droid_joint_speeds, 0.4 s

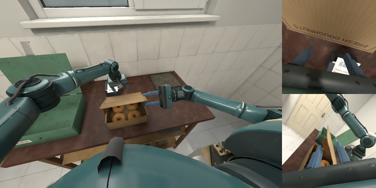R joints 33 61 -53 108 157 -48 27, 395 -109 218, 3 100 -3, 58 0 82, 37. L joints 83 4 -97 49 88 -68 46, 617 6 108, 18 -13 -98, 1 99 -14, 85. Torso joints 485. Base. Head -13 45. Camera 109 -18 555, 69 -16 -71, -22 -97 0

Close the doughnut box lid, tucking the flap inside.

[-0.02, -0.02, 0.03, 0.00, -0.04, 0.00, 0.03, 1.00, -0.15, -0.04, -0.02, -0.10, -0.07, 0.12, -0.04, 0.23, 0.000, 0.000, 0.000, 0.000, 0.00, 0.00]
